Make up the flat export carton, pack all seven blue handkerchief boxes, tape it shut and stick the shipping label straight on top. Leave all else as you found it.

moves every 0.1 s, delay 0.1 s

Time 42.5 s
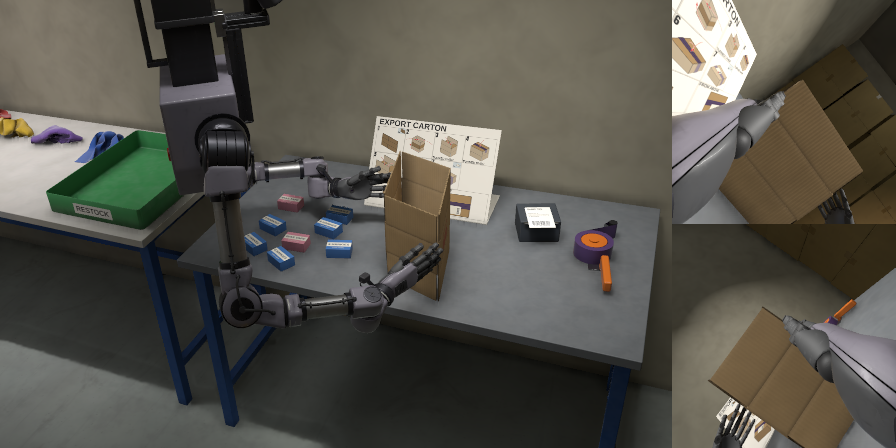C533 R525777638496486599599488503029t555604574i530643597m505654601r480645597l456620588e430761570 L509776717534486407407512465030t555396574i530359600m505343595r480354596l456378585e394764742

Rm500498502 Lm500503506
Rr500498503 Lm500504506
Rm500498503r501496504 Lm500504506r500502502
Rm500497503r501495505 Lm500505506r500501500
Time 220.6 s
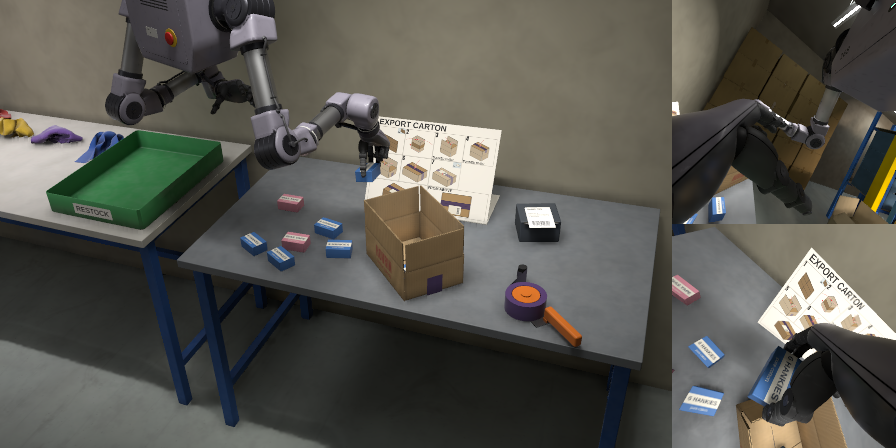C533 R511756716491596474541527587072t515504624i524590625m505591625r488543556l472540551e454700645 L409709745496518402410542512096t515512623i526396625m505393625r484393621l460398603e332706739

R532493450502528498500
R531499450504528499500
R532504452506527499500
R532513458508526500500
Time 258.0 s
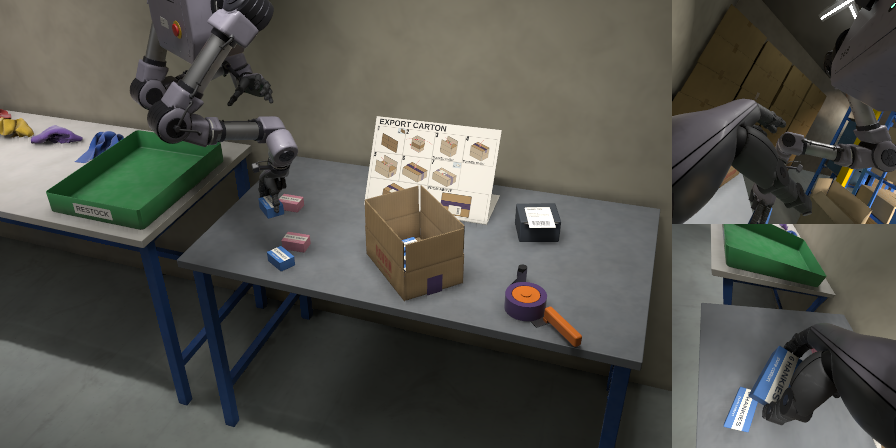C533 R439775701499598480461518590071t515505624i525591625m505591625r488543556l472540551e386687664 L424709754472518406416542534096t515512623i526396625m505393625r484393621l460398603e352706767

Rt501519499m500490499 B509490483
hold
R497500501i499491500
Rt501518500
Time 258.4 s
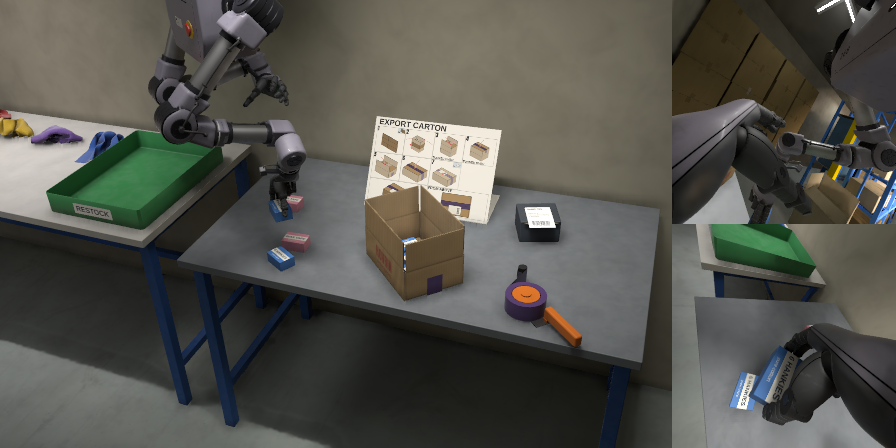C533 R442775698498598480465518592071t515504624i525591625m505591625r488543556l472540551e387687664 L431709751467518407418542538096t515512623i526396625m505393625r484393621l460398603e356706768

hold
hold
hold
Rt502522499i499490501m500489499
Rt502523499i499489501
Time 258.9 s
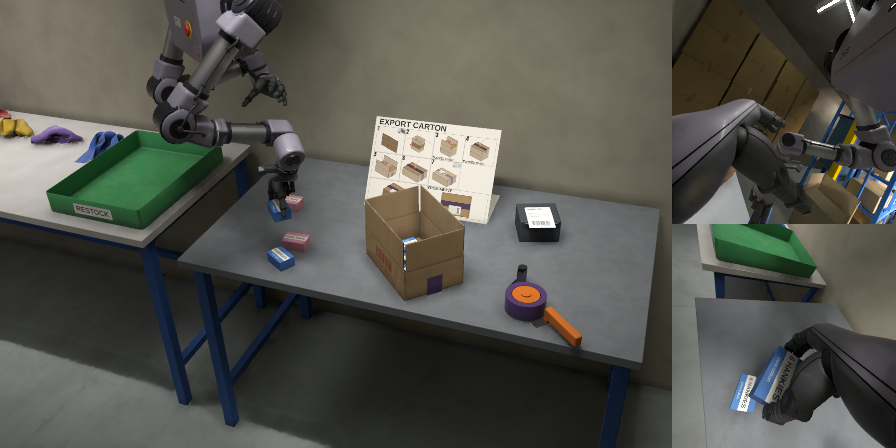C533 R442775698498598480465518592071t515504624i525591625m505591625r488543556l472540551e387687664 L430709751467518407417542537096t515512623i526396625m505393625r484393621l460398603e356705768

Rm500488499
Rt502525498i499487500m500487499
R504498499499502500500t502528497i499486500m500485498
R513495496498507500500t502529497i499485500
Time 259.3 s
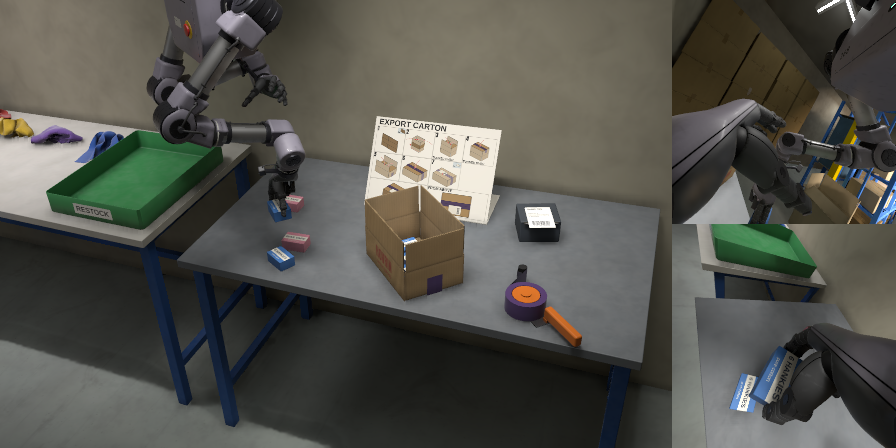C533 R442775698498598480465518592071t515505624i525591626m505591625r488543556l472540551e387687664 L430709751467518407417542537096t515512623i526396625m505393625r484393621l460398603e356705768

R526490493496513501500t502527497i499486500
R540485488493520501500t502525498m500486498
R550482486492525500500t502523498i499487500m500487498
R554480486493527500500t502521499i499489500m500488499
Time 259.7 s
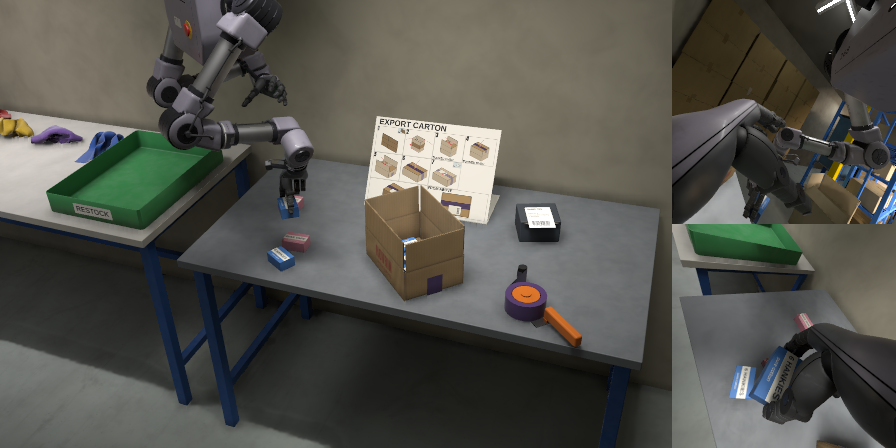C533 R452771695493597475481523595070t515505624i525591626m505591625r488543556l472540551e394689657 L430709751467518407417542537096t515512623i526396625m505393625r484393621l460398603e356705768

R556480487494527499500t501520499m500489499
R557480487495527499500t501519499i500490500m500490499
R556480488497526498500t501518499i500491500
R555480489498525497500
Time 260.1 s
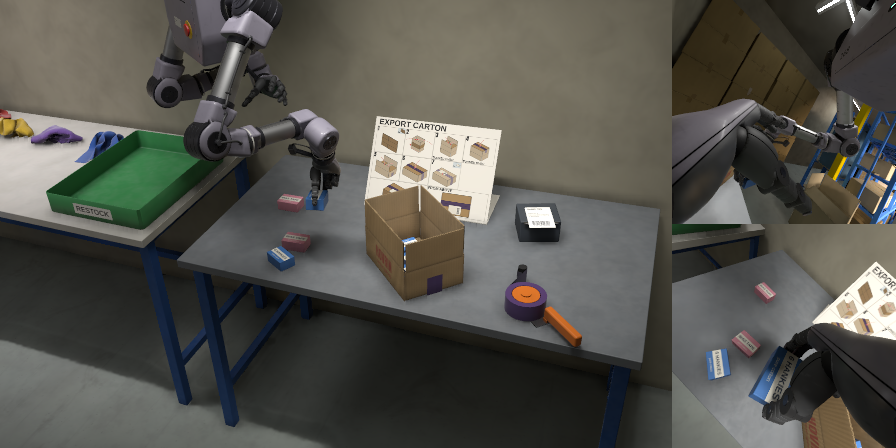C533 R474763690483594471518532593071t515505624i525591625m505591625r488543556l472540551e414691639 L430709751467518407417542537096t515512623i526396625m505393625r484393621l460398603e356705768

R555481490499525497500
R557482490500525497500t501517500
R557486489501525496500t501516500m500491500
R557494490502525496500i500492501
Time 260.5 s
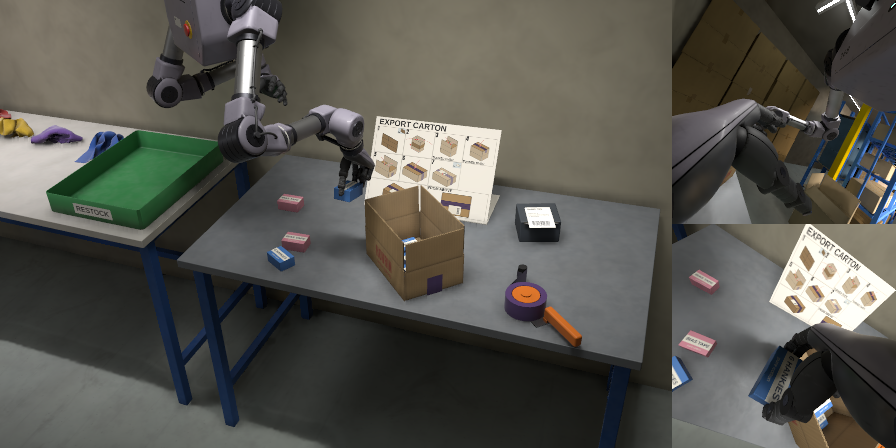C533 R500754686477595478554532578071t515504624i525591625m505591625r488543556l472540551e444681622 L430709751467518407417542537096t515512623i526396625m505393625r484393621l460398603e356705768

R557501491504525496500t501519499i500491500m500490499
R557506491505524495500t501520499i500490500
R556511490505523495500t501523498i499488500m500488498
R553518491505522495500t501522499
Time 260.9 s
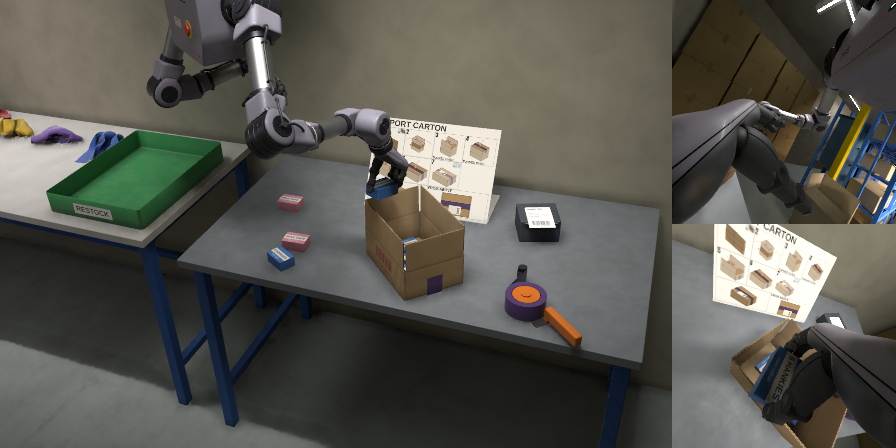C533 R521754683476596489576526559071t515504624i525591625m505591625r488543556l472540551e453681623 L430709751467518407417542537096t515512623i526396625m505393625r484393621l460398603e356705768

R542526494504517495500t501521499i500489501m500489499
R526538496503511496500t501519499i500490500m500490499
R512547499501506498500t501518499i500491500
R503553500
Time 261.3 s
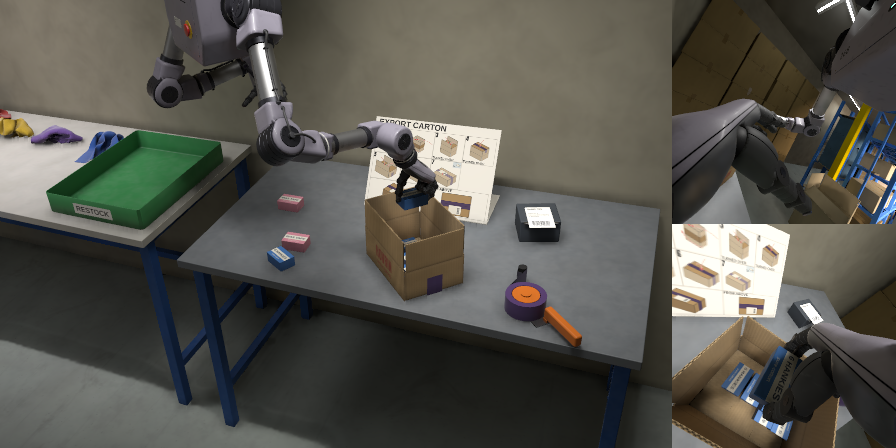C533 R539763681480598501590518540071t515505624i525591625m505591625r488543556l472540551e456692634 L430709751467518407418542537096t515512623i526396625m505393625r484393621l460398603e356705768

R500555502t502518500
R498555502t502517500i500492501m500491499
R497554501t501516500i500492501
R497551501t501517500i500491501
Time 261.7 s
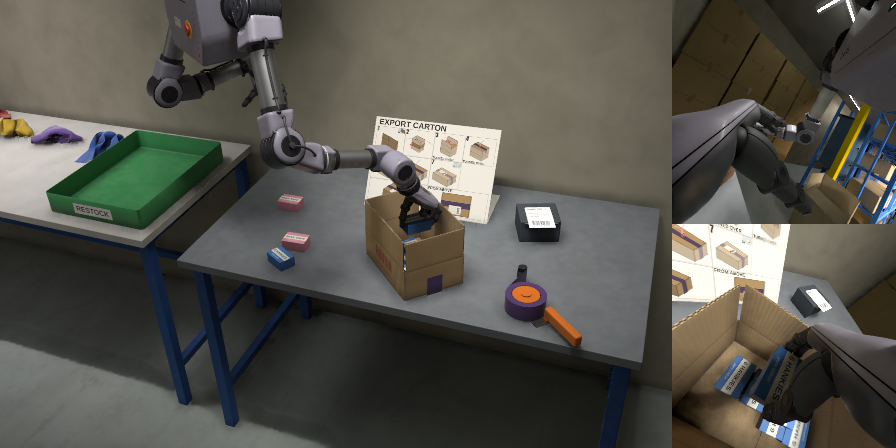C533 R541785681480598502591518538071t515504624i525591625m505591625r488543556l472540551e456703650 L430709751467518407418542537096t515512623i526396625m505393625r484393621l460398603e356705768

R498545500t501521499i500489500m500489499
R499533500t501525498i499488500m500487498
R499519499t501514500i500493500m500493499
R499509499500500500500t500501500i500499500m500499500
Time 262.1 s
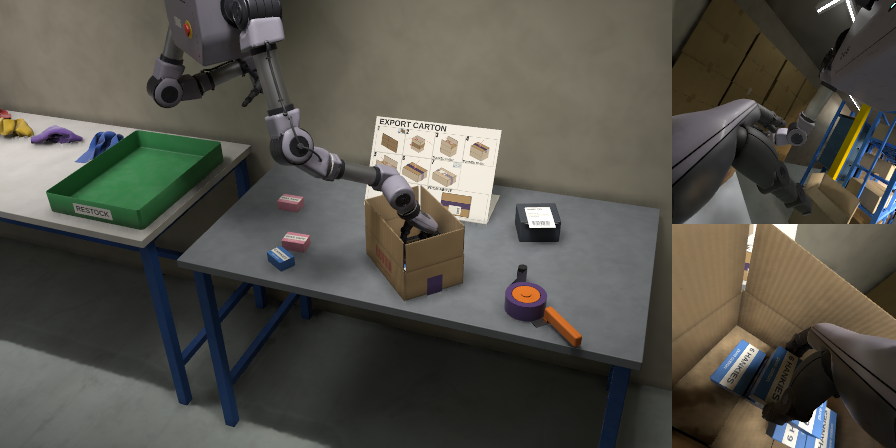C533 R540803680480598502591518538071t515504624i524591626m505591625r488543556l472540551e461708662 L430709751467518407418542537096t515512623i526396625m505393625r484393621l460398603e356705768

Rt500499500i500501500m500501500
Rt500499500i500501500
R500495500i500501500m500501500
R500487500t501500500i500501500m500501500
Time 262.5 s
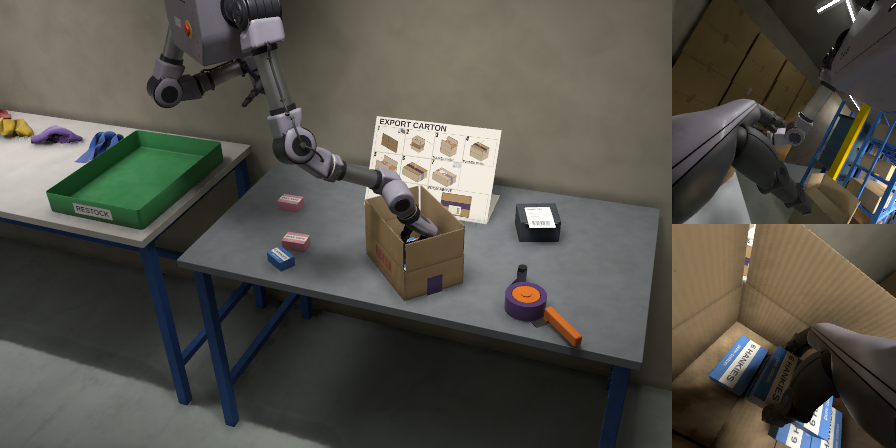C533 R540805680480598502591517538075t515502624i525592625m505592625r488543556l472540551e461708662 L430709751467518407418542537096t515512623i526396625m505393625r484393621l460398603e356705768

R500476500t501496500i500504500m500504500
R500465500t500492500i501506500m500506500r500498504l500498504
R500454500t500497500i500502500m500502500r500497506l501498505
R500446499t500497500i500503500m500503500r500497507l501498506
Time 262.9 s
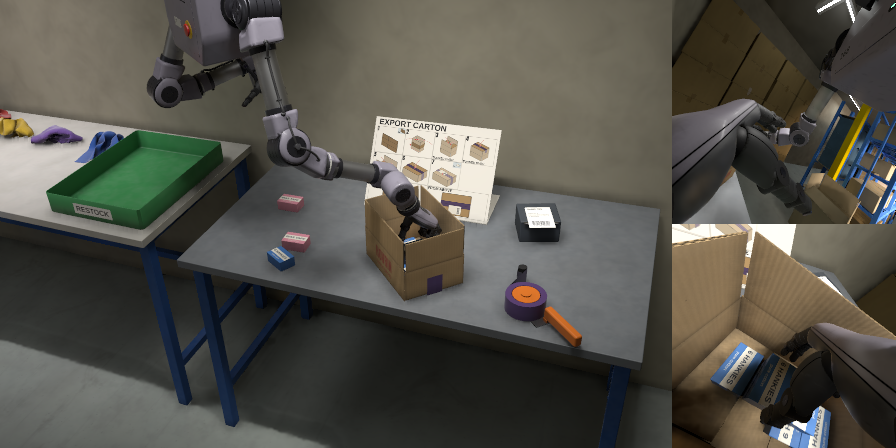C533 R540796680481598502591517538083t515498624i525597625m505596625r488543557l472540552e457706656 L430709751467518407418542537096t515512623i526396625m505393625r484393621l460398603e356706768

R500443499t500496500i500503500m500505500r500499506l500499504
R500441499t500495500l500500503
R500448500i500503500l500500502
R500461501t500499500r500500501
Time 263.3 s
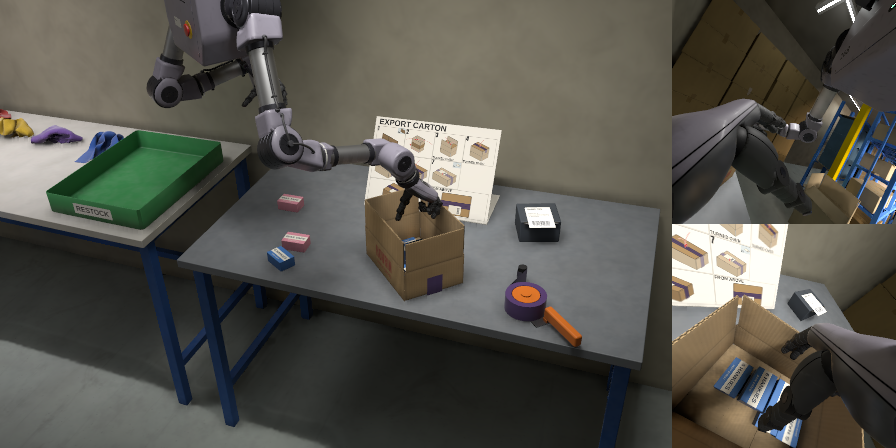C533 R540770680481598501591517538094t515492624i525601625m505602625r489540565l473538558e455695637 L430709751467518407417542537096t515512623i526396625m505393625r484393621l460398603e356705768

R500476501
R500489501
hold
R500500500
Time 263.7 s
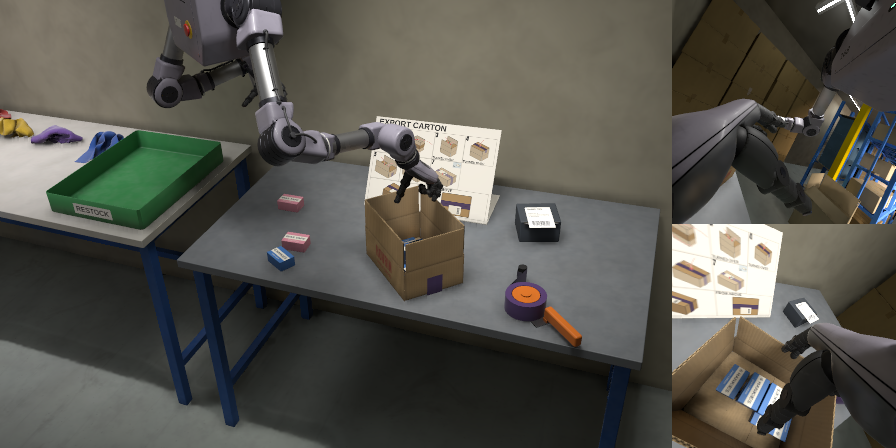C533 R540761680480598502591517538096t515491624i526603625m505602625r489540566l473537559e457691633 L430710751467518407417542537096t515512623i526396625m505393625r484393621l460398603e356705768

hold
R496499499499498500500
R489496500497495501500
R477492500495489503500
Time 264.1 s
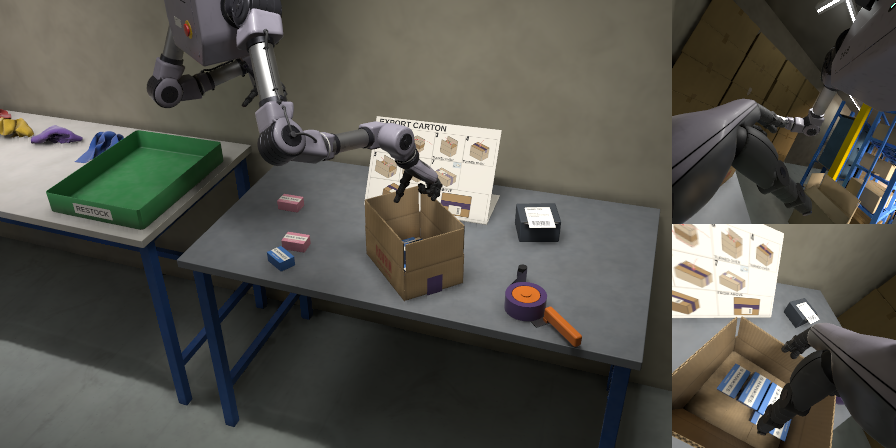C533 R539761680480598500590518539096t515491624i526603625m505602625r489540566l473537559e457690632 L430709751467518407418542537096t515512623i526396625m505393625r484393621l460398603e356705768

R464489499492482505500
R452488498491476507500
R444490499491472508500
R442494500492471508500
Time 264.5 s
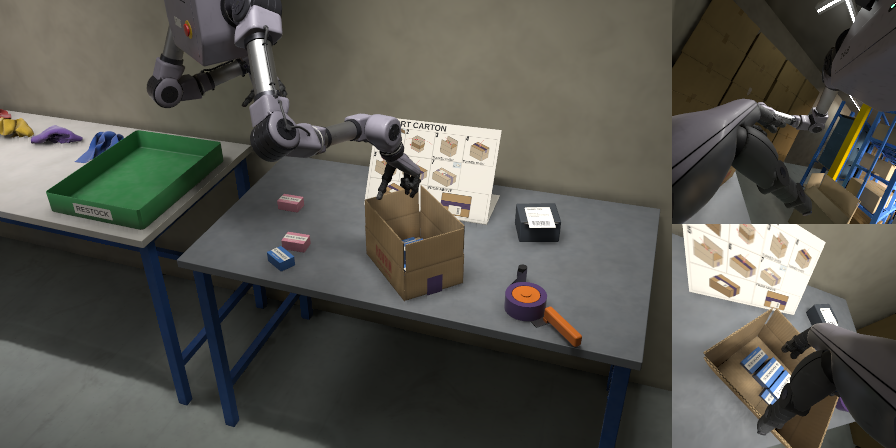C533 R523756679476596484575529559096t515491624i526603625m505602625r489540566l473537559e454684625 L430709751467518407418542537096t515512623i526396625m505393625r484393621l460398603e356706768

R440499501493470508500
R440506503495470509500
R441513505497470509500
R442519507499470509500
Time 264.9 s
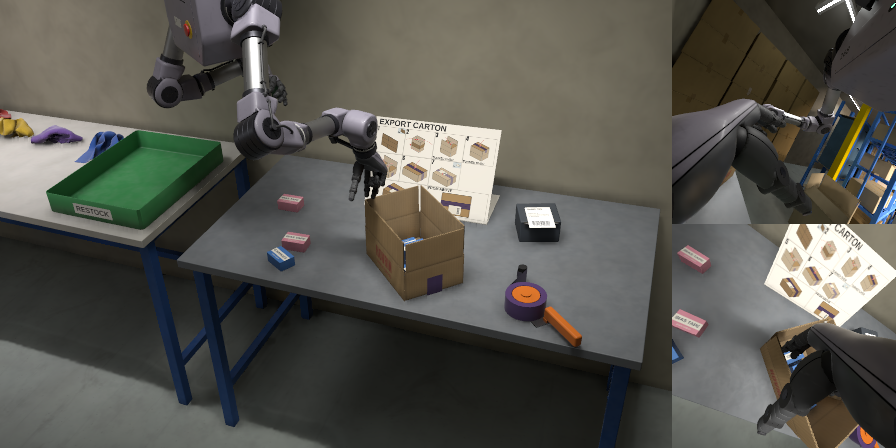C533 R499757678478591465541542581096t515491624i526603625m505602625r489540566l473537559e446680622 L430709751467518407418542537096t515512623i526396625m505393625r484393621l460398603e356706768

R446525507501472509500
R449530508502474508500
R451534510503475508500
R452537512504475507500
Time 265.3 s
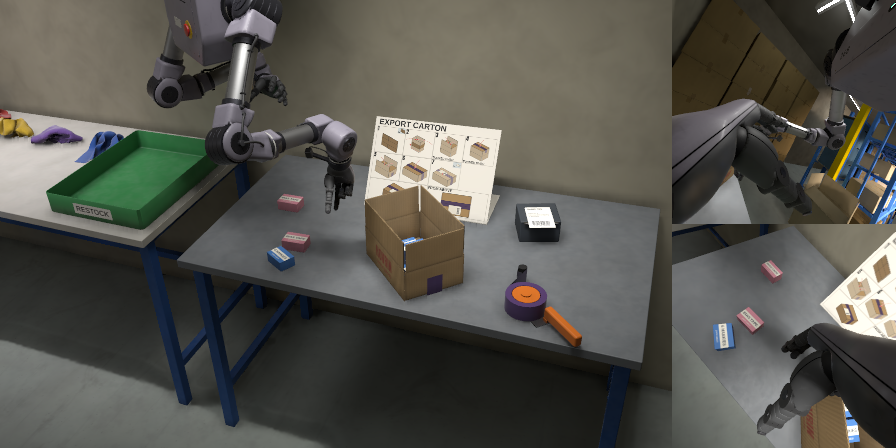C533 R475769681484589458498542591096t515491624i526603625m505602625r489540566l473537559e420694640 L430709751467518407418542538096t515512623i526396625m505393625r484393621l460398603e356706768

R455537513506476507500
R454538514507476507500
R456537514508477506500
R458535515509478506500
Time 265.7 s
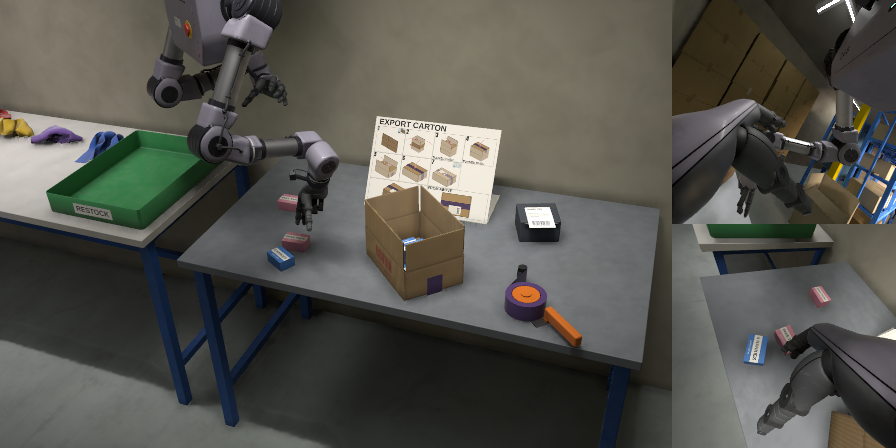C533 R459783685488591461468534588096t515491624i526603625m505602625r489540566l473537559e410698654 L430709751467518407418542537096t515512623i526396625m505393625r484393621l460398603e356706768

R459534515510479506500
R465529515509482505500
R475520511507487503500
R485512507504492502500
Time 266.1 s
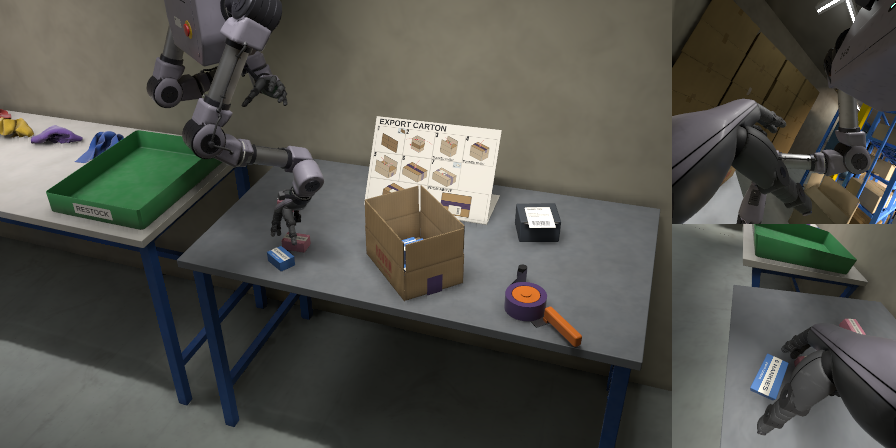C533 R443796691491595470442520579096t515491624i526603625m505602625r489540566l473537559e403700667 L430709751467518407418542537096t515512623i526396625m505393625r484393621l460398603e356706768

hold
R498502501501499500500
hold
R500500499
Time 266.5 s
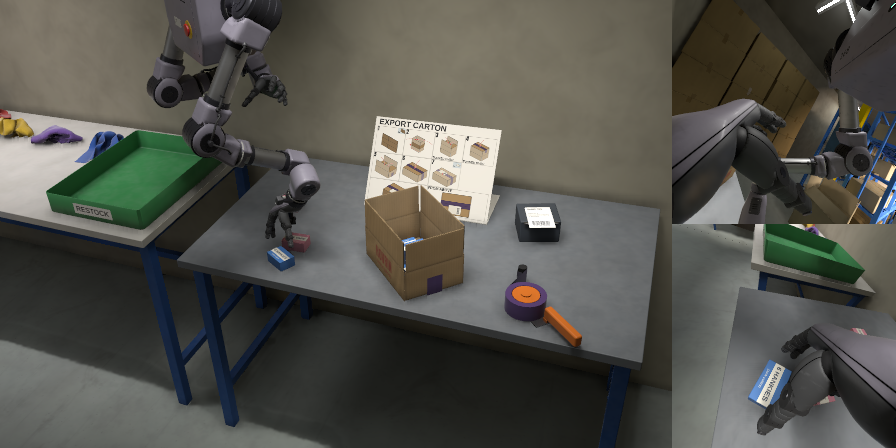C533 R440798692491596472438517577096t515491624i526603625m505602625r489540566l473537559e403701670 L430709751467518407418542537096t515512623i526396625m505393625r484393621l460398603e356705768

R500504500
R499514501
R499526502
R499534502
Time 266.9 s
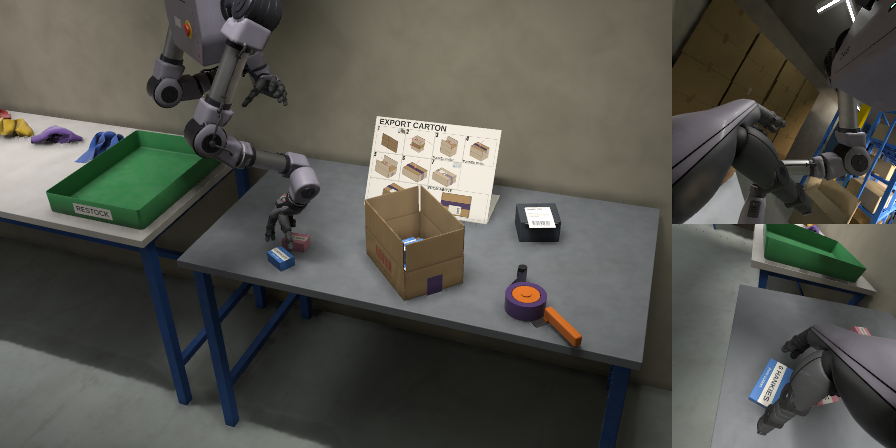C533 R440802692491596472438517577096t515491624i526603625m505602625r489540566l473537559e404701670 L430710751467518407417542537096t515512623i526396625m505393625r484393621l460398603e356705768

R499532501t500503500i500498500m500497500
R499524500t500507500i499494500m500493500
R500513500t500509500i499492500m500490500
R501505500t500510500i499491500m500489500
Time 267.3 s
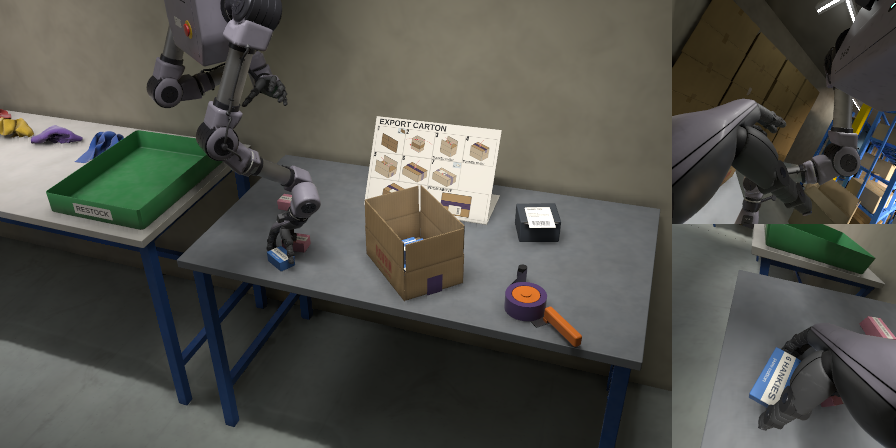C533 R440814693491596472438517577086t515497624i525598626m505597625r489540566l473537559e410705674 L430709751467518407418542537096t515512623i526396625m505393625r484393621l460398603e356705768

Rt500505500i500496500m500495500
Rt500505500i500496500m500499501
Rt500513500i500495500m500494500r500500499l500500499
Rt501528499i499488501m500486499r500500497l500500498
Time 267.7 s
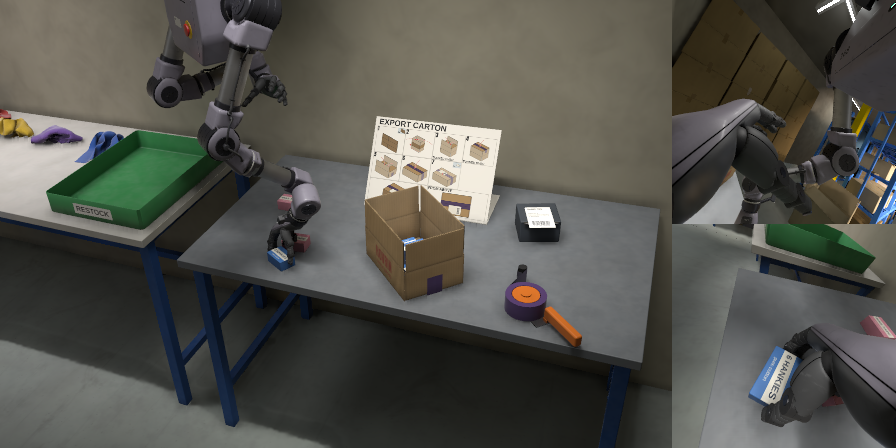C533 R440814693491596472438517577075t515502624i525592626m505593625r489540566l473537559e411706674 L430710751467518407417542537096t515512623i526396625m505393625r484393621l460398603e356705768

Rt502541494i499480500m500478497l500500497
Rt503537495i499481500m500480497r500500497
R499499500m500480497r500500497l500500498
R499496500t503533495l500500498
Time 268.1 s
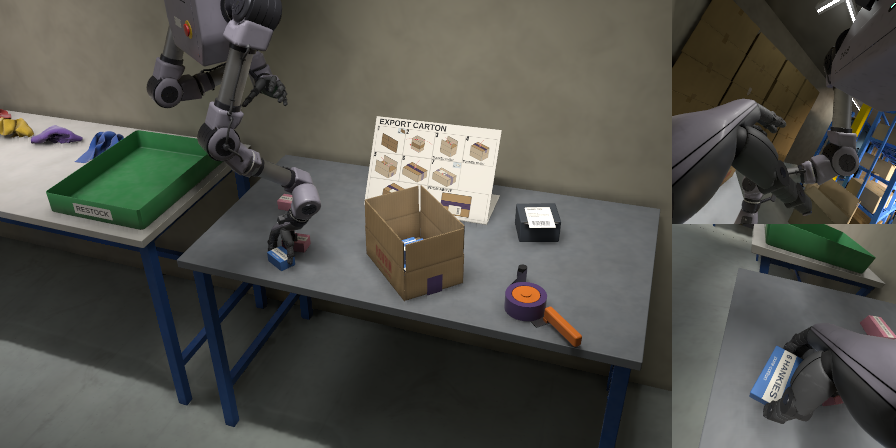C533 R440814693491596472438517577070t515506625i525591626m505591625r489540562l473537556e411706674 L430710751467518407418542537096t515512623i526396625m505393625r484393621l460398603e356705768

R499486500t503531496i499483500m500482498r500500497l500500498
R500469500t503528497i499485500m500483498l500500498
R500460500t503525498i499486500m500485498r500501497l500501498
R500463499t502523498i499487500l500501498
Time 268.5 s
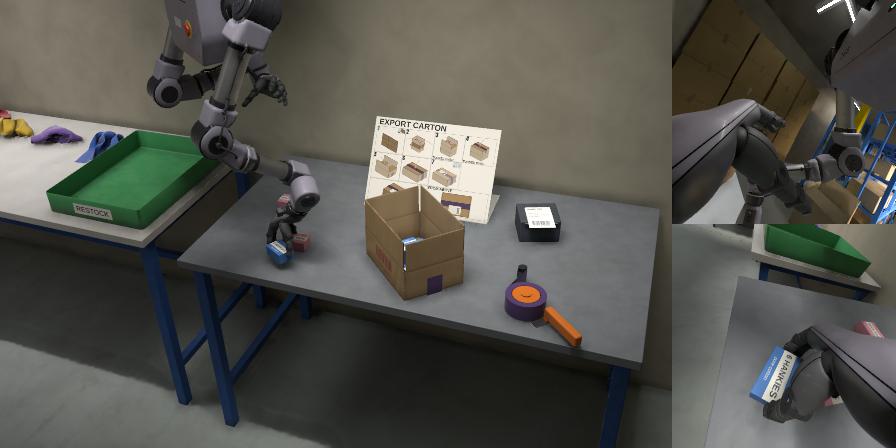C533 R440806693492596472438517577070t515506625i525591626m505591625r489540559l473538554e407704672 L430709751467518407418542537096t515512623i526396625m505393625r484393621l460398603e356706768

R500475500t502522498i499488500m500486498r500501498l500501498
R501487500r500501499
Rt501521499i499489500m500488499r500501499l500501499
Rt501520499i499490500r500502499
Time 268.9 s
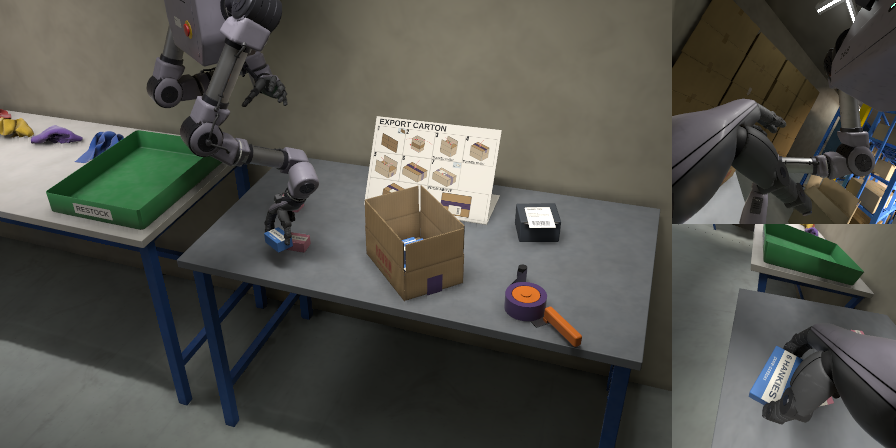C533 R440797693492596472438517577071t515505624i525591626m505591625r488542556l473539552e401700670 L430710751467518407417542537096t515512623i526396625m505393625r484393621l460398603e356706768

R500500500t501519499m500489499l500501499
R503497499499502500500t501519499i499491500
R510492497497505499500
R521484494495510497500t501518499
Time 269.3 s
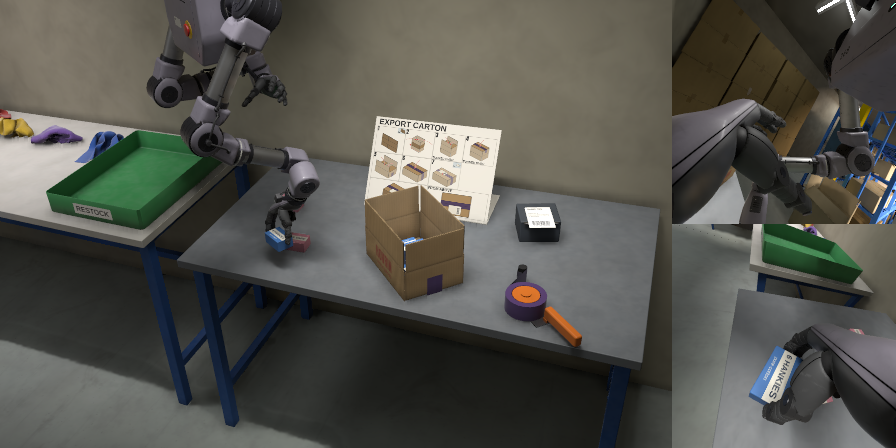C533 R441796693491595471440518578071t515505624i525591625m505591625r488543556l472540551e402700670 L430709751467518407417542537096t515512623i526396625m505393625r484393621l460398603e356705768

R533474491493517496500
R541467489492522495500t501517500m500490500
R545465489492524495500i499492501
R546464491493525495500t501517500
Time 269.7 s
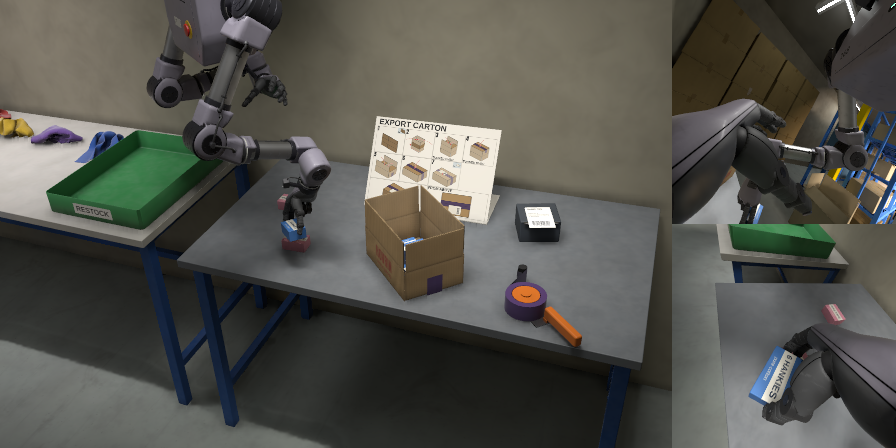C533 R455785689489593464462529588071t515504624i525591625m505591625r488543556l472540551e405699662 L430709751467518407417542537096t515512623i526396625m505393625r484393621l460398603e356705768

R546464493494525495500t501520500i499490501m500489499
R546464494495525495500t502526498i499487500m500486498
R546463495497526495500t502531497i499485500m500483498
R547464496498526495500t502534495i499483500m500482497
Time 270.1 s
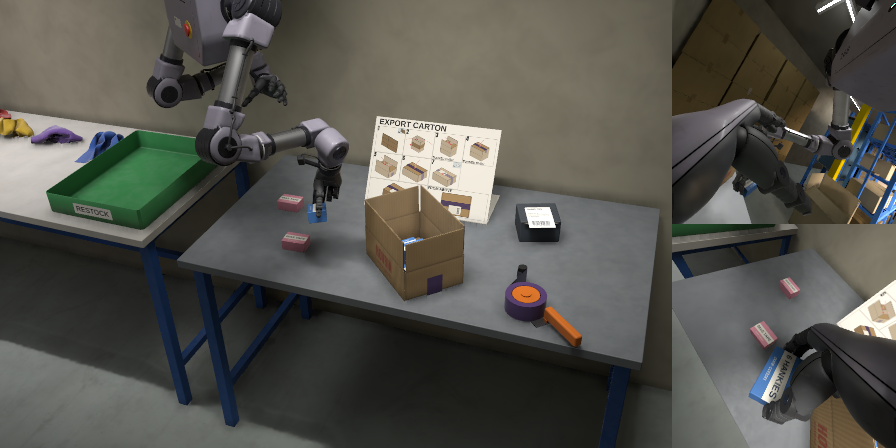C533 R473770687482591462497538592071t515505625i525591626m505591625r488543556l472540551e416697647 L430709751467518407417542537096t515512623i526396625m505393625r484393621l460398603e356705768

R548465497499527495500t502533496
R551470499501528495500t503531496i499484500
R553477501503530495500t503528497i499485500m500484498
R557485502505532495500t503527497i499486500m500485498
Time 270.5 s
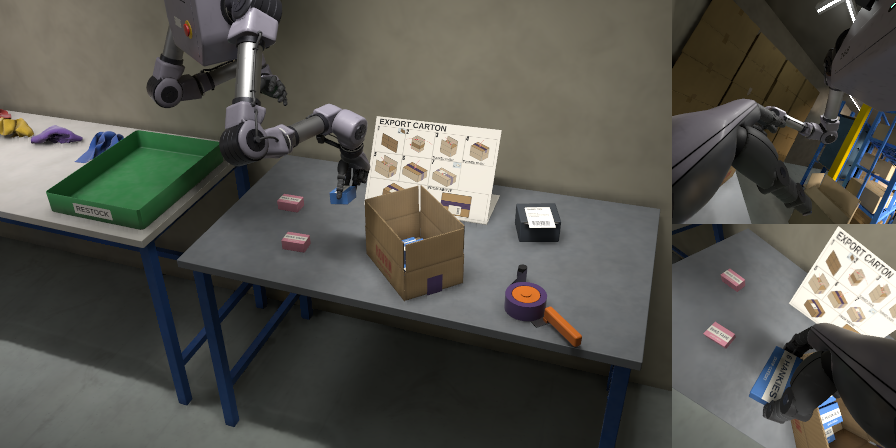C533 R493757686475592470535537586070t515506625i525591626m505591625r488543556l472540551e435689630 L430709751467518407417542537096t515512623i526396625m505393625r484393621l460398603e356705768

R557492504507532496500t502525498i499487500m500486498
R559497505508532496500t501523498i499488500
R557503506510531496500t501522498m500487498
R554512507511529496500i499489500
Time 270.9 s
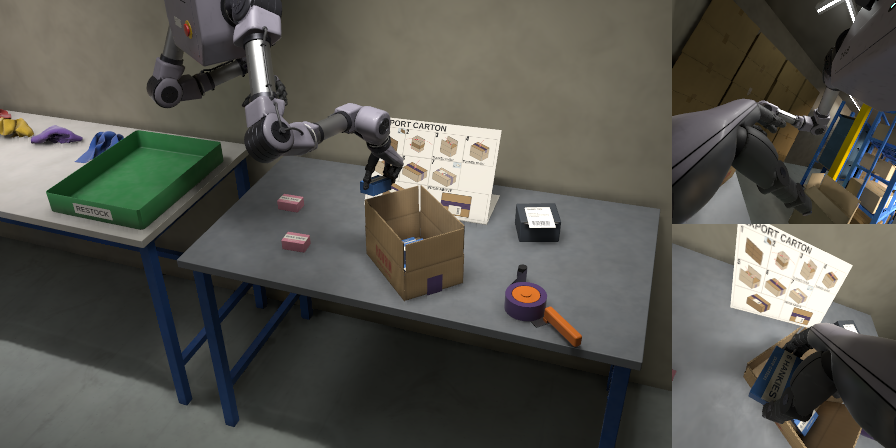C533 R517753689471595492571527565071t515505624i525591626m505591625r488543556l472540551e451685626 L430709751467518407417542537096t515512623i526396625m505393625r484393621l460398603e356705768

R544523506510525497500t501521499m500488499
R532534506508519498500t501520499i499491500m500489499
R519544504505511499500t501519499m500490499
R508550502503505499500
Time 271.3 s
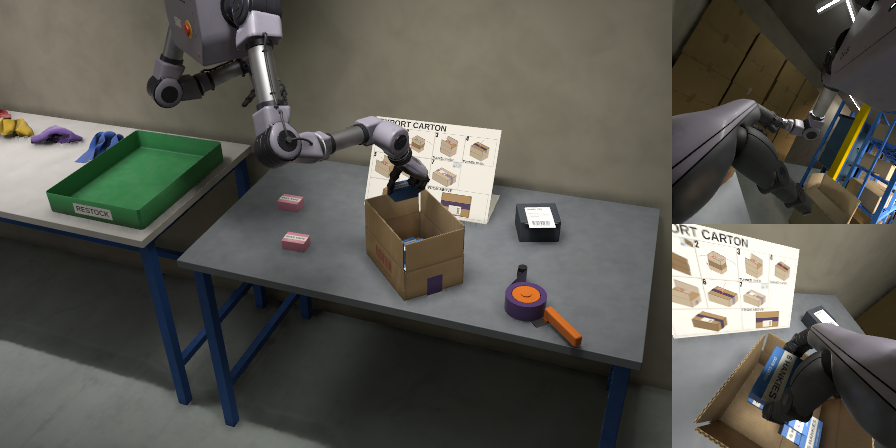C533 R535766693474596515589518541071t515505624i525591625m505591625r488543556l472540551e454698640 L430709751467518407418542537096t515512623i526396625m505393625r484393621l460398603e356705768

R501553501t501518500i500491501
R498553501t501517500
R498554501
R499549501t501523498i499489500m500488498
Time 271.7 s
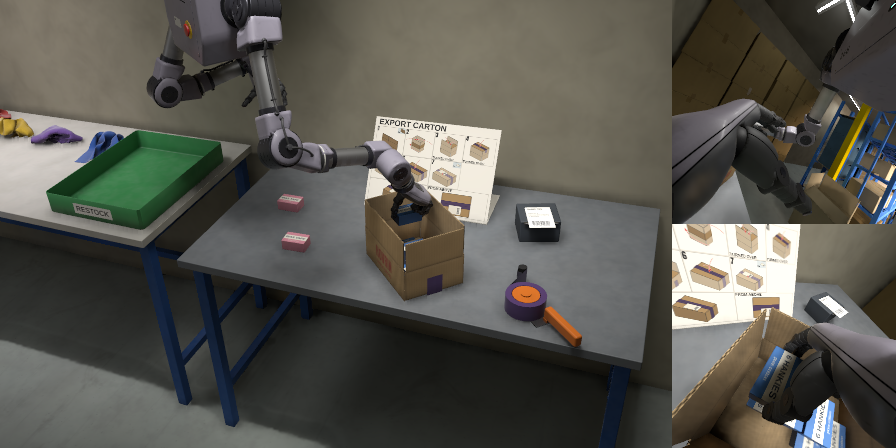C533 R535784693475595517590517540071t515504624i525591626m505591625r488543556l472540551e453704651 L430709751467518407418542537096t515512623i526396625m505393625r484393621l460398603e356705768

R499544501t502530497i499486500m500484498
R499535501t502531497i499485500
R499525500t502529497i499486500
R499515500t501516499i500492500m500491499
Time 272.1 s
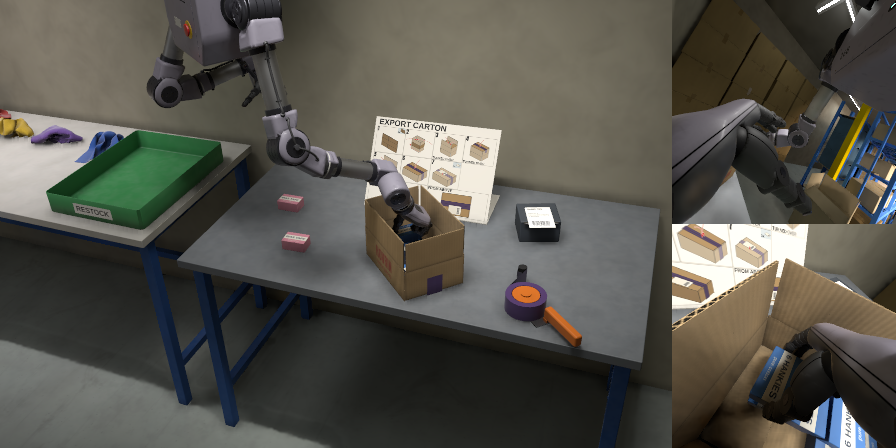C533 R535802693475595516590517540070t515505624i524591626m505591625r488543556l472540551e458709663 L430709751467518407418542537096t515512623i526396625m505393625r484393621l460398603e356705768

R500506499t500501500i500499500m500499500
Rt500499500i500501500m500501500
hold
R500495500t500501500i500501500m500501500
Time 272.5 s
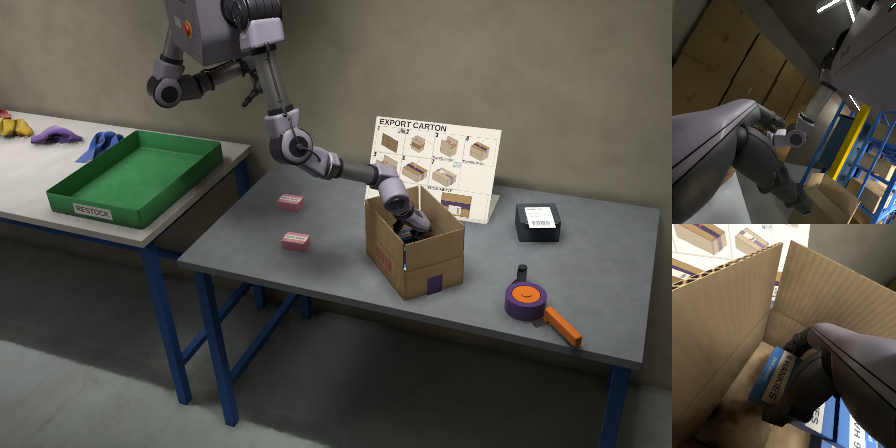C533 R535804693475596516590517540075t515502624i525592626m505592625r488543556l472540551e459709664 L430709751467518407418542537096t515512623i526396625m505393625r484393621l460398603e356705768

R500488500t501500500i500501500m500501500
R500477500t500497500i500505500m500504500
R500466499t500492500i501507500m500506500r500498504l500499504
R500455500t500496500i500502500m500502500r500497506l501498505
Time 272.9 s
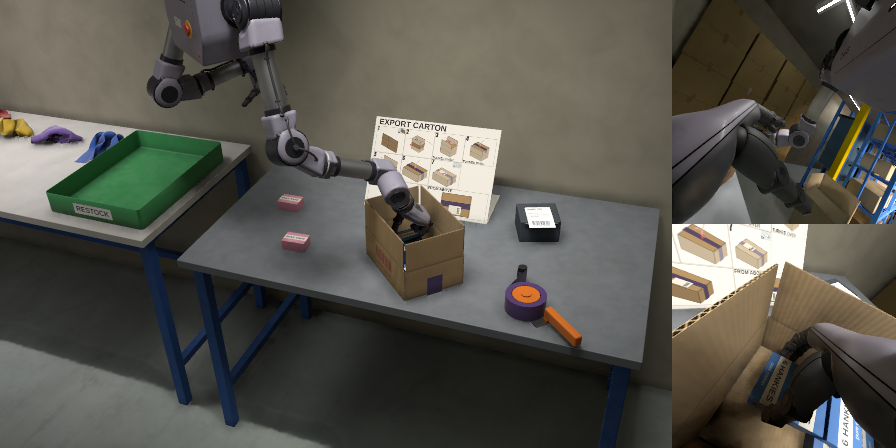C533 R535797693476596516590516540080t515500624i525596626m505595625r488543556l472540551e457708661 L430709751467518407418542537096t515512623i526396625m505393625r484393621l460398603e356706768

R500448500t500496500i500503500m500503500r500497507l501498506
R500443500t500495500i500504500m500505500r500499506l500499505
R500442500i501506499r500500504
R500448500i500502500l500500502
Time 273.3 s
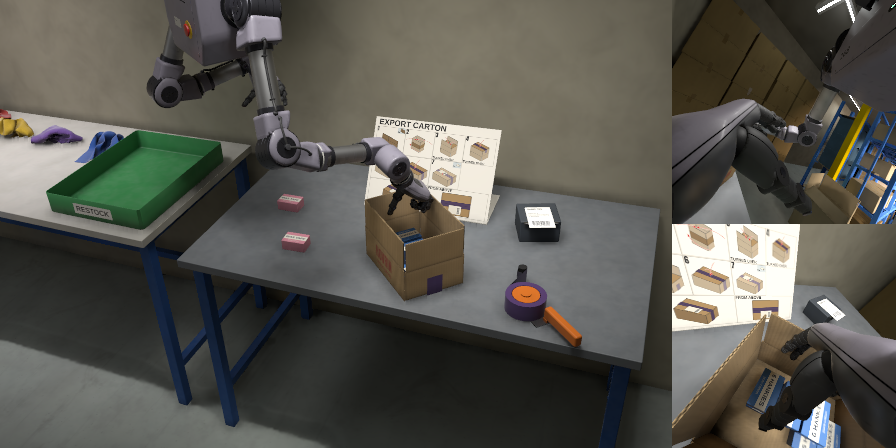C533 R535776693476596516590516540094t515493624i526602625m505601625r489540564l473537558e452703649 L430710751467518407417542537096t515512623i526396625m505393625r484393621l460398603e356706768

R500461500i500499500r500500501
R499476500r500500501
hold
R500497500
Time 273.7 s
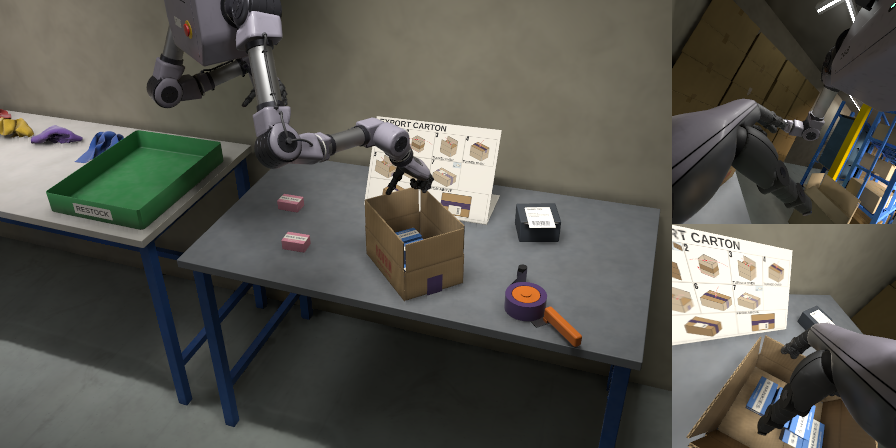C533 R535761693476596516590516540094t515491624i525598627m505602625r489540566l473537559e454696638 L430710751467518407417542537096t515512623i526396625m505393625r484393621l460398603e356705768

hold
hold
Lt503498501i500497499
Lt530479502i501488495m500493499r500498500
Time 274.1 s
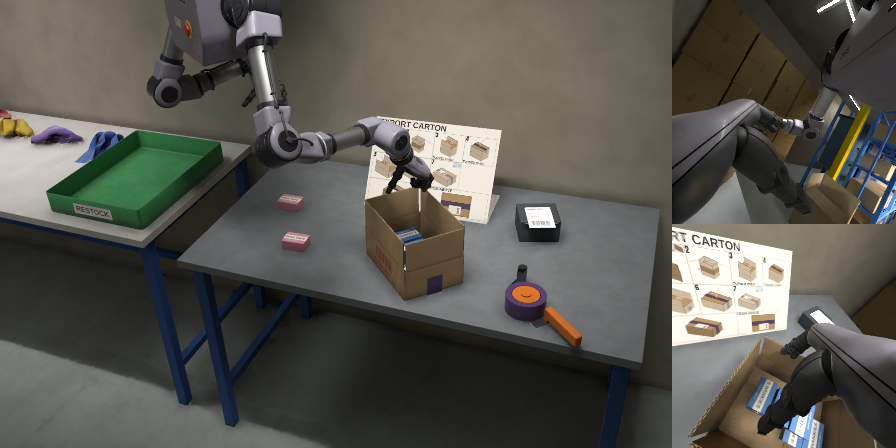C533 R535761693475596516590517540093t515491624i525598627m505602625r489540566l473537559e454695637 L430709751467518407417542537096t515512623i526396625m505393625r484393621l460398603e356705768

Lt555449491i503473485m500479496r499488496l499496498
Lt554422471i504469478m500469490r498477489l498489492
Lt520412454i503476481m500469485r497471482l496484486
Lt486431460i501488489m500476483r498480487l496483483
